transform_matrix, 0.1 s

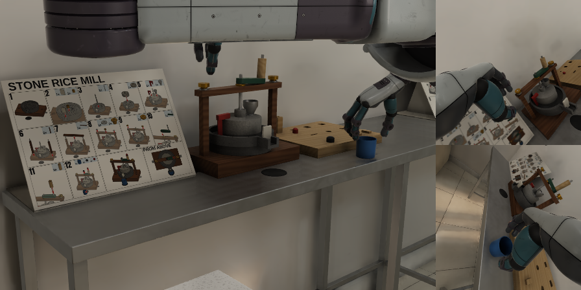R 539 -324 77, 22 -11 -97, 45 89 0, 73, tips 21 11 153, 34 105 154, 9 105 155. L 634 190 305, 35 -24 -91, -84 36 -41, 40, tips 22 -28 153, 34 -89 155, 9 -88 154. Base. Camera -373 957 419, 76 -60 -25, -62 -78 0
right matrix: -0.866 0.448 0.222 0.539 0.434 0.894 -0.111 -0.324 -0.249 0.000 -0.969 0.077; gripper: 0.073; thumb: 0.021 0.011 0.153; index: 0.034 0.105 0.154; middle: 0.009 0.105 0.155
left matrix: -0.422 -0.838 0.346 0.634 -0.903 0.355 -0.242 0.190 0.079 -0.414 -0.907 0.305; gripper: 0.040; thumb: 0.022 -0.028 0.153; index: 0.034 -0.089 0.155; middle: 0.009 -0.088 0.154
base: 0.000 0.000 0.000

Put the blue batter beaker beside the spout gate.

right matrix: -0.865 0.449 0.223 0.540 0.435 0.894 -0.112 -0.324 -0.250 0.000 -0.968 0.074; gripper: 0.074
left matrix: -0.422 -0.838 0.346 0.634 -0.903 0.355 -0.242 0.190 0.080 -0.415 -0.906 0.305
